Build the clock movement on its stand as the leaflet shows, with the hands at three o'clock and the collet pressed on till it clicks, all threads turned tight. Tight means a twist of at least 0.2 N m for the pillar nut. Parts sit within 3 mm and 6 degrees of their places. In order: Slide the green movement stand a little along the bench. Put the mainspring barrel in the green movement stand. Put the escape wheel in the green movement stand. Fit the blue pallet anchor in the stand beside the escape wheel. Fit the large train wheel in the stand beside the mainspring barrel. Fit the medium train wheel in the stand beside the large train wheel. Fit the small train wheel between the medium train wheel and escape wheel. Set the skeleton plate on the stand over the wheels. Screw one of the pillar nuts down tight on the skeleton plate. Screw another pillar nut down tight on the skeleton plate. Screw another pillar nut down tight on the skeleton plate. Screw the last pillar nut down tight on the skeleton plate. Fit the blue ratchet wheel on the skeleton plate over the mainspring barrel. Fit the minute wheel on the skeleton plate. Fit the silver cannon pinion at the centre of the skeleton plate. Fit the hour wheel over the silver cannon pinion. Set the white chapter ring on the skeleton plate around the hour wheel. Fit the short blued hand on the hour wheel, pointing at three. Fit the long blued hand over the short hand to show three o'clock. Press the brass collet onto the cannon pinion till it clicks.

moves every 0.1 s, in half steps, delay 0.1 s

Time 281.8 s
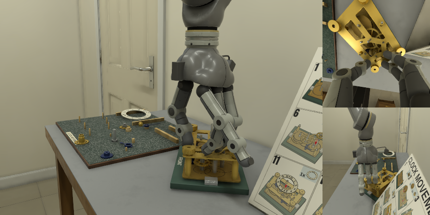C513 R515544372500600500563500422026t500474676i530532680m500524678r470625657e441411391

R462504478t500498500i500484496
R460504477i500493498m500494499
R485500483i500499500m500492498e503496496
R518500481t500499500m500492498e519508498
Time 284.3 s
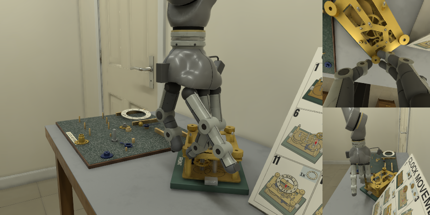C513 R510544366500600500563500422016t500477676i530510679m500517678r470625657e441408390

Rt500520491i500486492m500484493r500493506
Rt500518492r500492506
Rt500519492i500487494m500483493r500492506
Rt500521491i500485493m500481492r500492506
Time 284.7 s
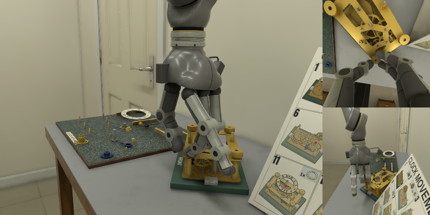C513 R510545366500600500563500422010t500481674i530507676m500514677r470617663e441409390

Rt500523489i500483492m500479491r500492505
Rt500524488i500482491m500478490r500492505
Rt500524489r500492505
Ri500483492r500492505
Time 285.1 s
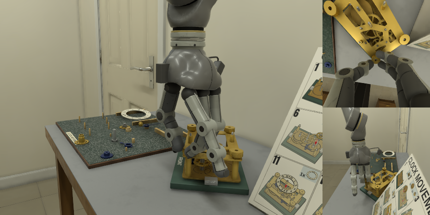C513 R510545366500600500563500422009t500481674i530507676m500514677r470607670e441409390

R500498500500502500500r500492505
R500498502500514500500
R500498502500528500500
R499498504500534500500
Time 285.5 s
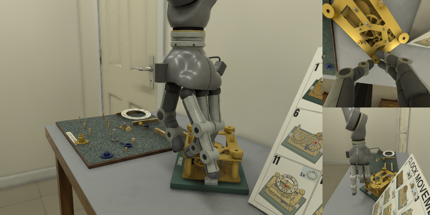C513 R509544366500600500557500418009t500482674i530507676m500514677r470599675e440409390

R499498504500534500500
R499498504500536498500
R499500504500536498500
R502498502500536500500
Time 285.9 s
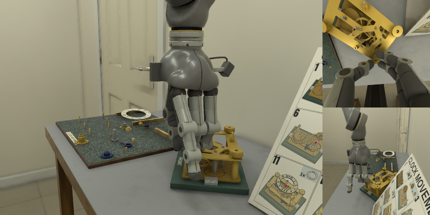C513 R509544367500600500533500406008t500482674i530506676m500514677r470598675e438412394

R502498502500536500500
R502500502500536500500e488520518
R502500502500538498500
R502498502500538498500
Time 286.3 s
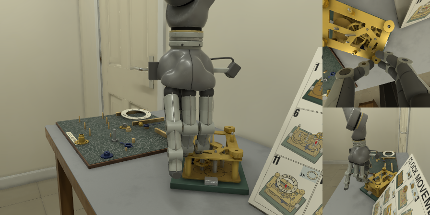C513 R509544368499600500508500400008t500483674i530506676m500514677r470598675e436415397

R502500502500536500500
R502500502500526500500i500485492m500477489
R502500500500518500500
R502500500500516500500
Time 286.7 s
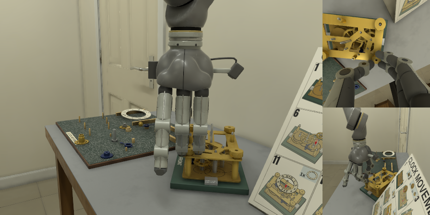C513 R509544368499600500485500401008t500483674i530506676m500514677r470598675e435418399

R502500500498516500500
R502500498498514500500
R500500498500512498500
R500502498500510498500
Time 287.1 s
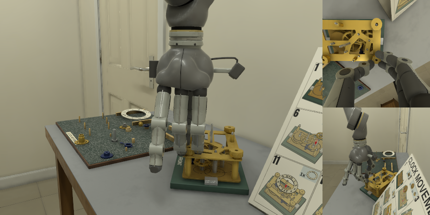C513 R509544369499600500477500403009t500483674i530505676m500515678r470598675e434419400

Ri500487494m500475488
R500504498i500492497m500474488
Rt500516493i500488494m500479491
hold
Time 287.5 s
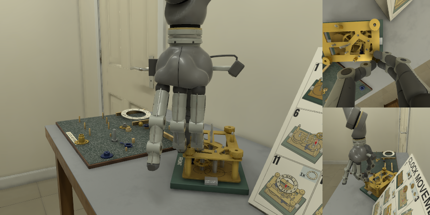C513 R509543369500600501474501403001t500489672i530501675m500513677r470598675e433419400

hold
R500506498t500508497i500494497m500490497
R500504498t500500499i500500499m500499500
Rt500498500i500502500m500501500
R500502498498496502500t500497500i500503500m500502499
R501500496498484502500t500496500i500505500m500503499
R501500496500472500500t500489502i500516502m500508500r500508496
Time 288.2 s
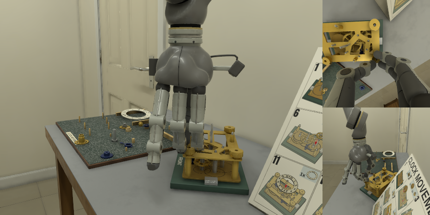C513 R509543369500600500475500403004t500488671i530501675m500515677r470598675e433419400

R499500496500466500500t500483504i500522503m500511501r500515491
R499502496500464500500t500480504m500507501r500519488e506486489
R501500496500464500500t500488503r500515489
R501500496500466500500t500499502r500511492
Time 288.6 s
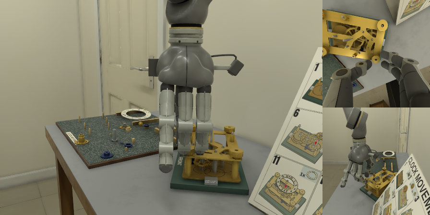C513 R509543368500600500502500400031t500471675i530523677m500525678r470614666e435415397

R501500496500466500500t500504501r500508493
R501500496500464500500t500504500
R501500496500464500500r500503497
R501498496500466500500r500505496
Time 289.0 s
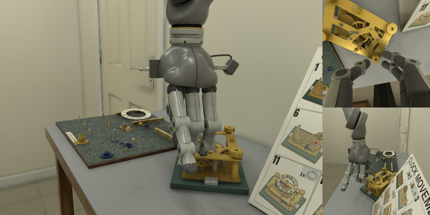C513 R509543367500600500529500404030t500472676i530525678m500525678r470621660e438411394

R500500498500466500500
R502500498500466500500r500503497e508490489
R503500496500466500500
R503500496500468500500
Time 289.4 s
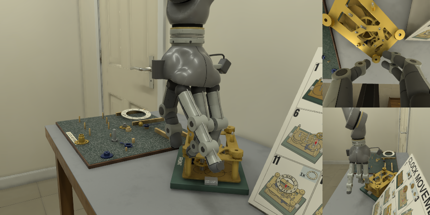C513 R510543366500600500551500414029t500472676i530525678m500525678r470625657e439409391

R501502496500480500500
R500504500
R500504502
R500502500
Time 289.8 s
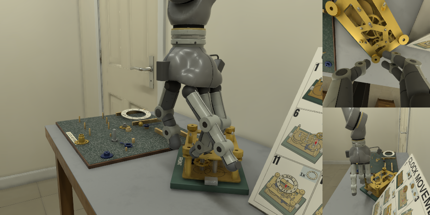C513 R510544366500600500564500423029t500472676i530525678m500525678r470625657e441408389

hold
hold
hold
hold
hold
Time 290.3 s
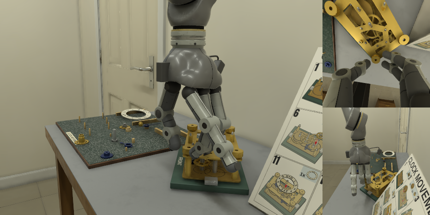C513 R510544366500600500563500423029t500472676i530525678m500525678r470625657e441408389

R500502500t500505500i500496500m500496500
hold
R500502500t500505500i500496500
Rt500505500i500496500m500496500
Rt500505500i500496500m500496500
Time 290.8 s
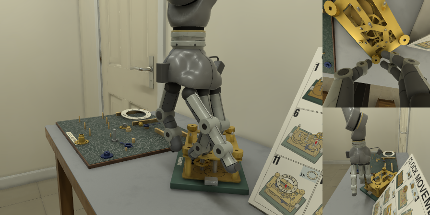C513 R510544366500600500563500423021t500477676i530521678m500521678r470625657e441408389

Rt500505500i500496500
Rt500499500i500496501m500496501
Ri500496501m500496501
Ri500495500m500495500
